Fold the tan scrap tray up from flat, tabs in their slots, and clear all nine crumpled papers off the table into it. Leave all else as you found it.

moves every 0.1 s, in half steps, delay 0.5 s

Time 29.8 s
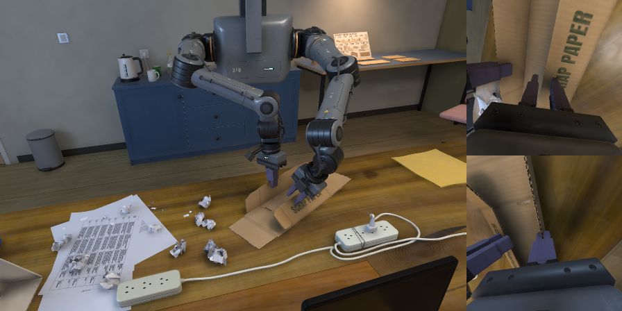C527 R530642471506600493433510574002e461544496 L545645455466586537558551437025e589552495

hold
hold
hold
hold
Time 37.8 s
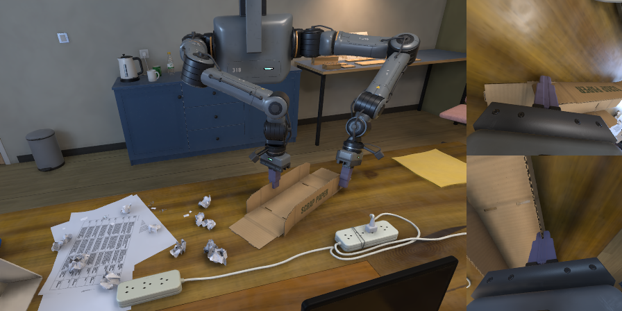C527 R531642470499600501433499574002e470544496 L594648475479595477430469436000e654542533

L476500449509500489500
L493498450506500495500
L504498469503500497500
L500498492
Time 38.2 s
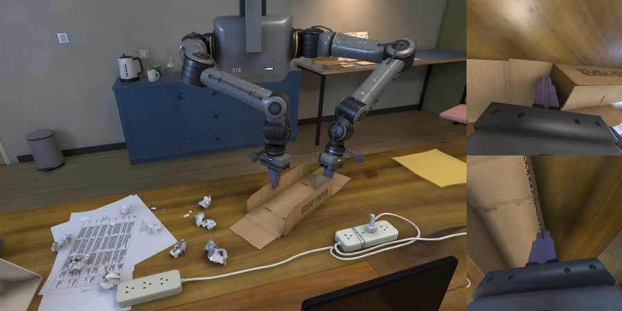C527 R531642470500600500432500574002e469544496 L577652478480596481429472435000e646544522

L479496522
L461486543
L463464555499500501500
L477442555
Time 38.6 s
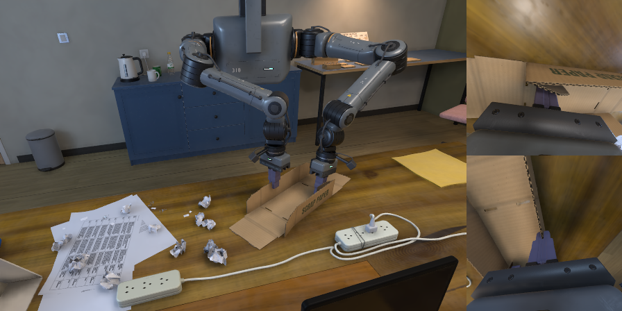C527 R531642470500600500432500574002e469544496 L570652468487598488428482433000e633543510

L496424552497500503500e530458521
L504420553496500504500
L502444571497500505500
L495472588495500507500
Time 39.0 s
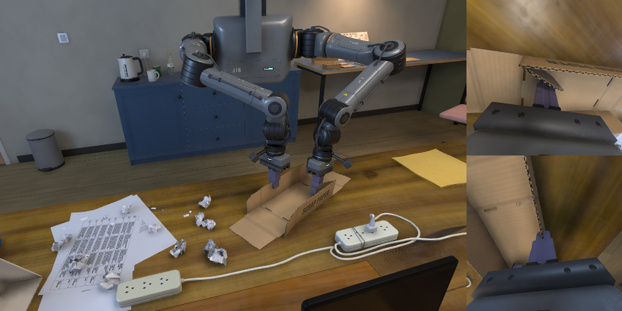C527 R531642470500600500432500574002e469544496 L566651471487598488427482433000e631543509

L492492599494500508500
L491506597494500508500
L493532579495500507500e517530519
L499554552497500505500e510538518
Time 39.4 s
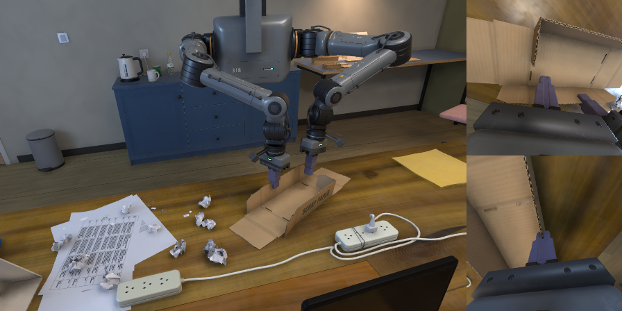C527 R531642470500600500432500574002e469544496 L563635483485598485428479434000e638536514

L507568520e512542516
L519570494e512538519
L531558469e514524522
L537538451e512510519
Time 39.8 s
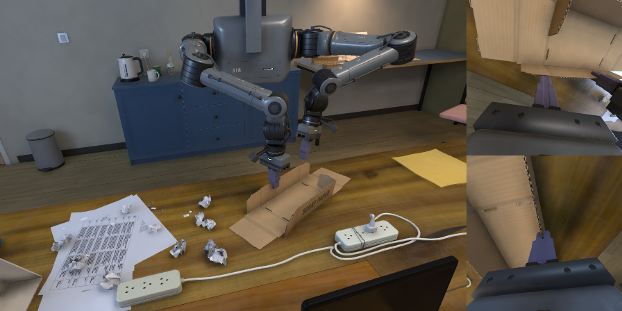C527 R531642470500600500432500574002e469544496 L562632503479596481429472435000e645538521

L527522438e501498501
L512512430
L495504429502500496500
L481502437506500492500
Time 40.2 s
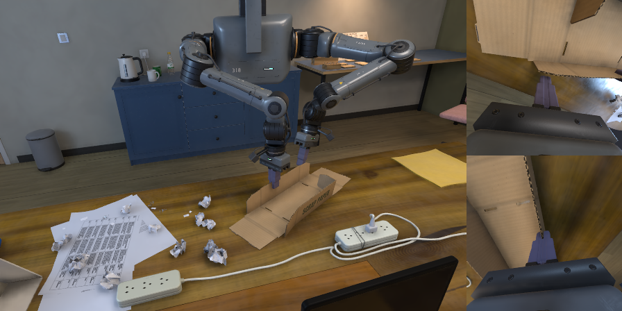C527 R531642470500600500432500574002e469544496 L563646508477595479430469435000e647546524

L466500450511500488500
L457500464512500486500
L450500483508500490500
L452500500503500495500e443498460
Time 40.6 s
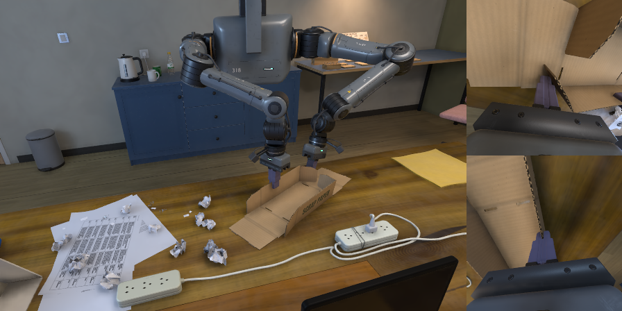C527 R531642470500600500433500574002e469544496 L568652496477595479430469436000e648547525

L470502508e466496477
L490500504501500499500e488500492
hold
hold
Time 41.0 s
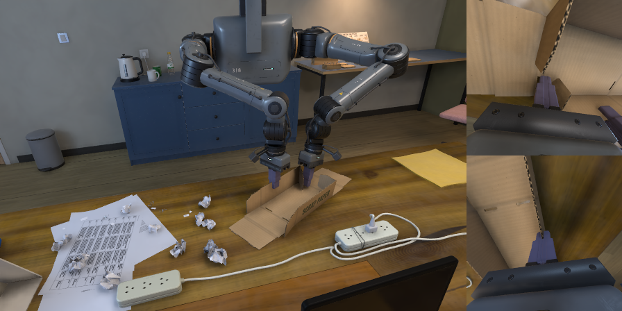C527 R531642470500600500433500574002e469544496 L561652484485598486428479434000e634546512

L521496478
L541486455499500501500
L547460460496500504500
L541432479492500510500
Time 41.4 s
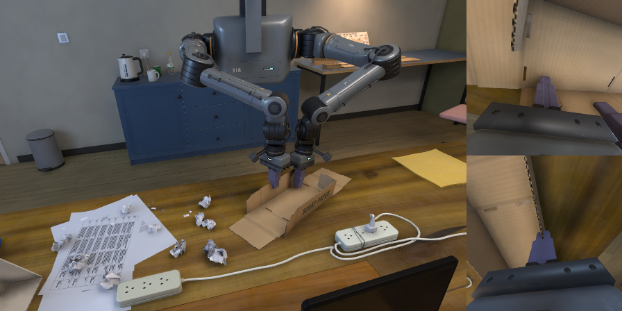C527 R531642470500600500433500574002e469544496 L555652484487598488427482434000e627546506

L533412500489500512500
L530408519488500514500e572458565
R500508503 L543438542488500514500
R500500500 L562476560488500514500
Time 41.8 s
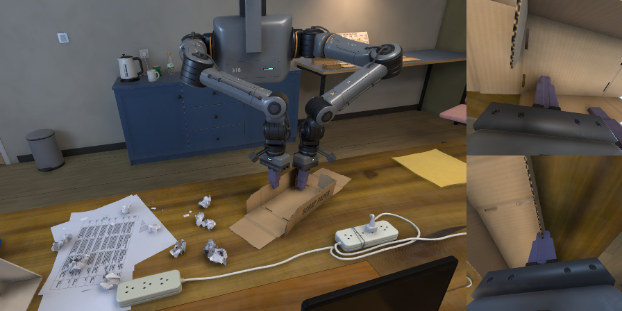C527 R531642470500600500433500574002e469544496 L559651479487598488427482434000e629545508

R497494497504500496500 L573498569489500512500
R496486496509500492500 L576504569489500512500
R492482494511500488500 L573508569488500514500
R493482495511500488500 L574512570489500512500
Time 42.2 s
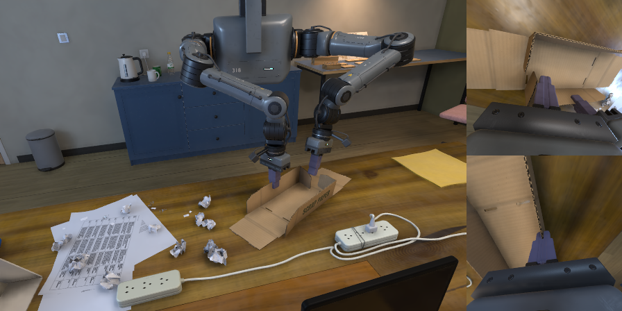C527 R531642470500600500433500574002e469544496 L566633478479596480429471435000e643537519

R493486498510500491500 L575512572489500512500
R496490498507500493500e489490499 L573514566489500512500
Re497494500 L565526557491500511500e495496626
R500500500504500499500 L547540541490500509500
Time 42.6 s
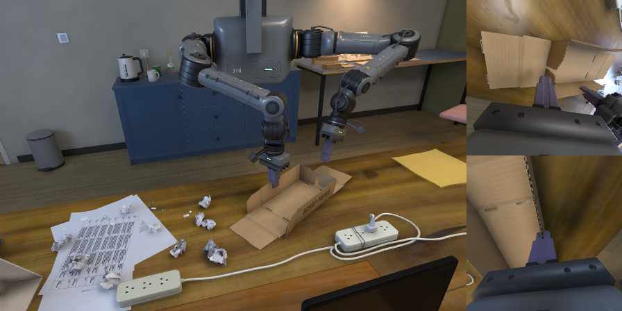C527 R531641469503600502432501574002e467544496 L581630492470591472433459438000e661539548

L512556511e501500489
L481566482e512498411
L468566467e507510389
R500502497500502500500 L468556470e499520406
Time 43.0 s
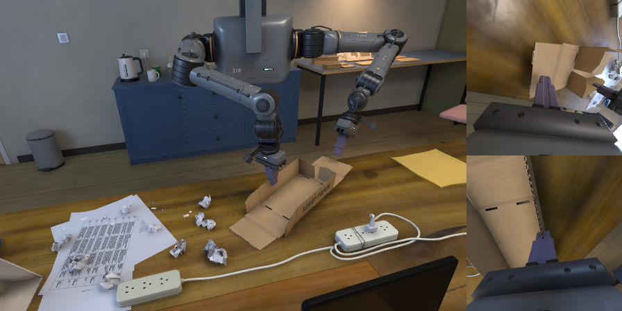C527 R529637469511599508432501574002e462542495 L598632507462585465437448442000e667540584

R504512504495502507500 L478534485
R507522510489500512500 L489512494
R509526510488500514500 L497500494500500500500
R508526509489500512500 L493494493
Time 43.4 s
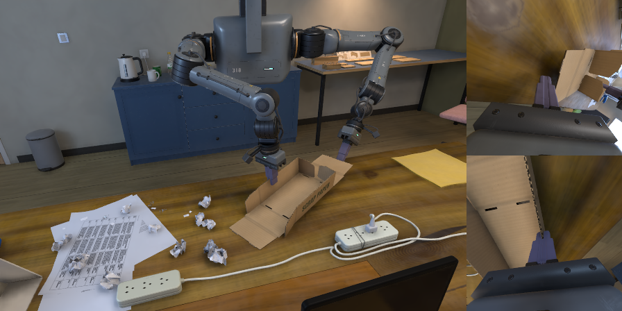C527 R530637469511599509432501574002e462542496 L602642511458582461439443445000e667540584

R501522501492498510500 L484478485
R495516497494498508500 L477458480
R492518497 L472446474
R492518497495500507500 L466442468
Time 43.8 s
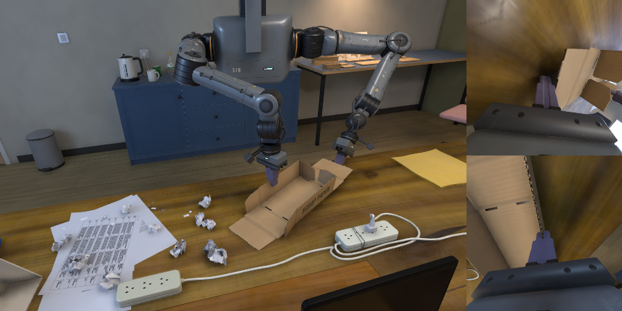C527 R530640469506600504433501574002e465543496 L596652506458582461439443445000e666543571

L458444462
L455450459
L451458458
L449464455
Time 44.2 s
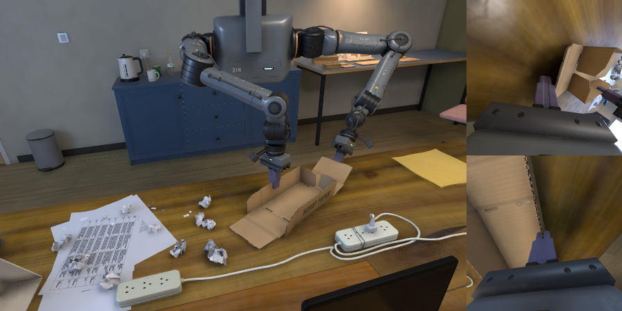C527 R531642470500600498433501574002e469544496 L594647503458582461439442445000e666542570

L446476455
L453488459
L473496476
L490498492
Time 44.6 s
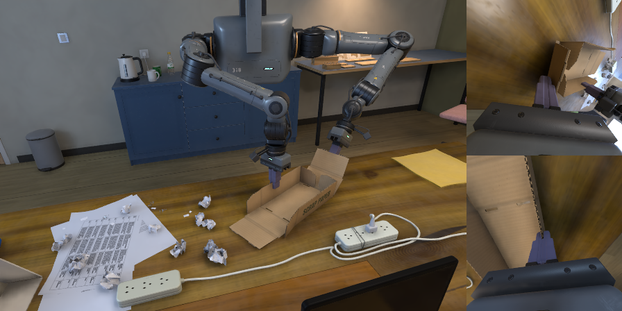C527 R531642470499600498433501574002e470544496 L587636497458582461439442445000e666542565

hold
hold
L497504497500500500540
L497506497500500500540
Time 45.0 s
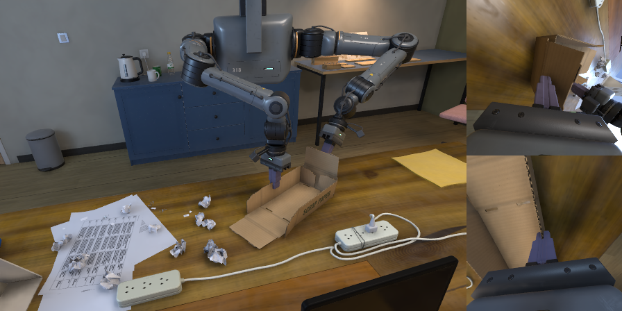C527 R531642470499600498433501574002e470544496 L575630486458582461439443445000e662542551

L497508497500500500540
L497510497500500500540
L492518491500500500540
L484526485500500500540
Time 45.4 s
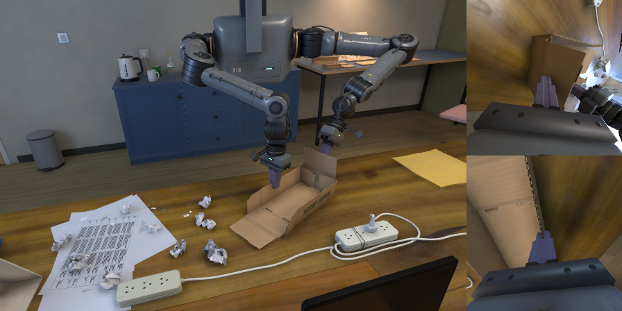C527 R531642470499600498433501574002e470544496 L574629485458582461439443445000e662542549

L474526477501498499528
L472520472502498496500
L482516474504494483500
L495518480504490469500
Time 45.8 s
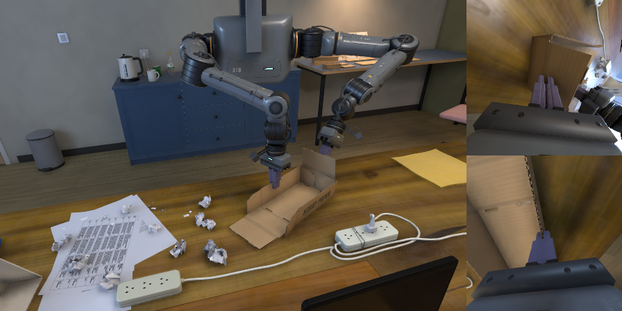C527 R531642470499600498433501574002e470544496 L574631484458582461439443445013e661543548

L504516480502490463500
L508516482503490462500
L511516485503490462500
L511518485502490460500
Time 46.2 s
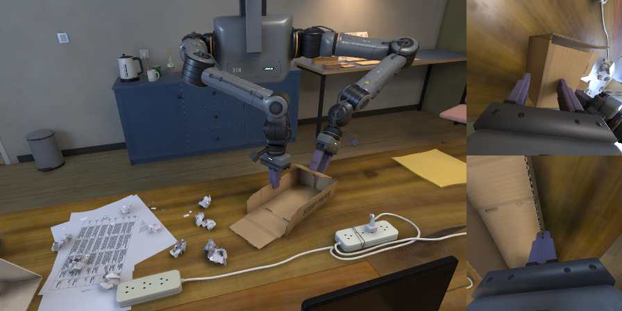C527 R531642469499600498433501574002e470544496 L570636480459583462439444444055e658545540

L512520486502492460500e409496420
L512518489502494460500
L515518489499494460500e399498435
L516520491498496462500e394490442
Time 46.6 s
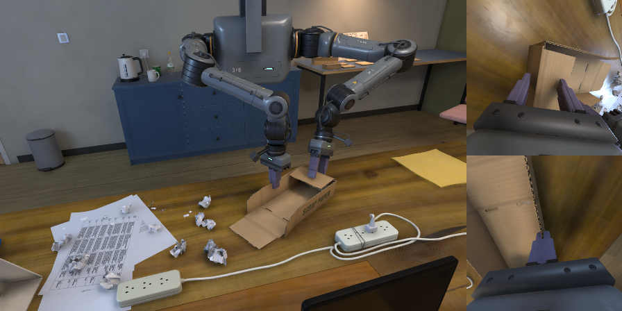C527 R531642469499600498433501574002e470544496 L569639477480590462432459439055e647545524

L520520495499498469500e416486457
L524522503500498479500e442488474
L525524510501498489500e472498490
L519526512
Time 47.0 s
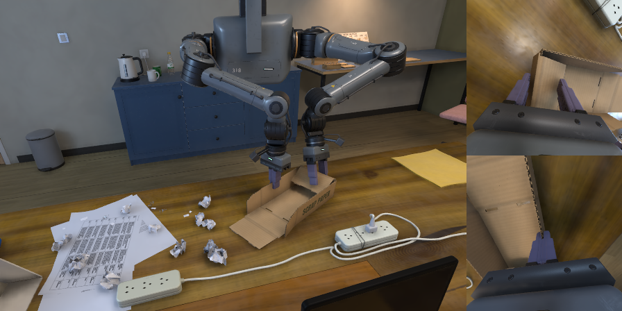C527 R531642469499600498433501574002e470544496 L572643473508593463427480434055e629544508

L511530509501500499500
L505532506
L505530506
hold
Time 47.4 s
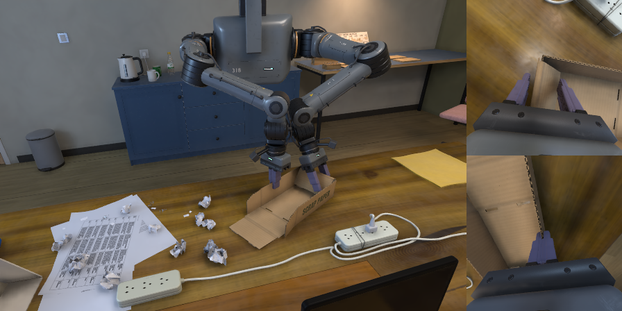C527 R531642469499600498433501574002e470544496 L576647472532587462426498433055e612542499

hold
hold
L510512502492500491460
L510502502492500491460
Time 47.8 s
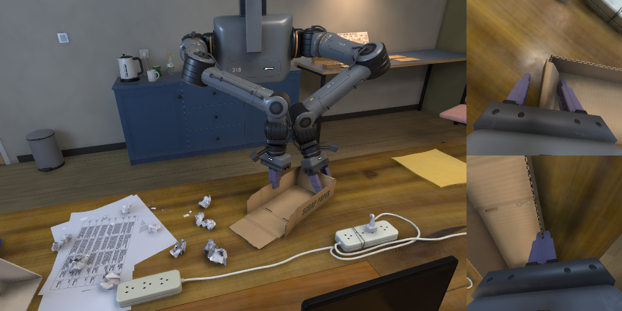C527 R531642469499600498433501574002e470543496 L578651473532588464426499432055e612543499

L513500502493500490460
L511502503496500490460
L512506508499500490460
L516508512502500490500
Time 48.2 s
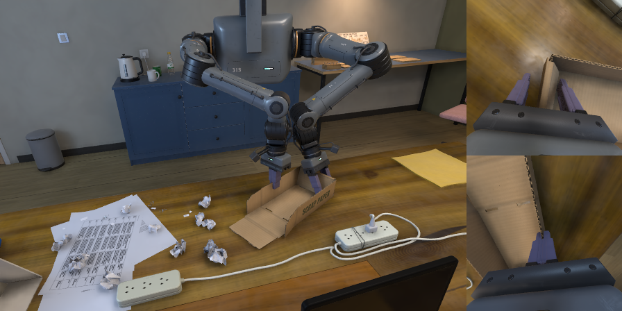C527 R531642469498600498433500574002e470544496 L577651473530589466426499432055e613543499

L515510511502500490500
L512510508502500487500
L512510508505500488500e468504491
L514510509508500485500e460500488
